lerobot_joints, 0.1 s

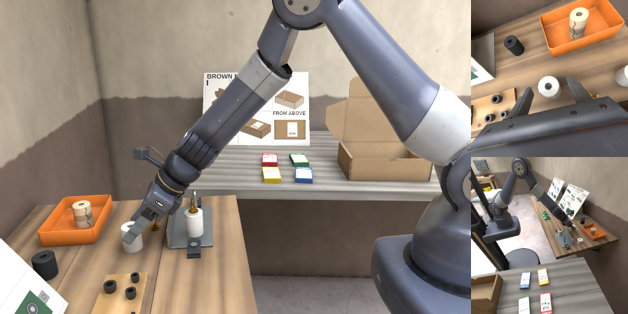R joints 29 52 86 74 17 87, 619 -237 852, 65 -3 -76, -6 -100 -1, 70. Torso joints 488. Base. Camera 482 437 1253, -11 -93 -35, -99 13 -1
{"j1.pos": 29.0, "j2.pos": 52.1, "j3.pos": 85.5, "j4.pos": 74.5, "j5.pos": 17.3, "j6.pos": 86.6, "grip.pos": 64, "t1.pos": 488.1, "forward.pos": 0.0, "left.pos": 0.0, "turn_left.pos": 0.0}

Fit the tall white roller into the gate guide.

{"j1.pos": 28.6, "j2.pos": 54.5, "j3.pos": 83.7, "j4.pos": 76.8, "j5.pos": 16.8, "j6.pos": 84.6, "grip.pos": 64, "t1.pos": 488.1, "forward.pos": 0.0, "left.pos": 0.0, "turn_left.pos": 0.0}
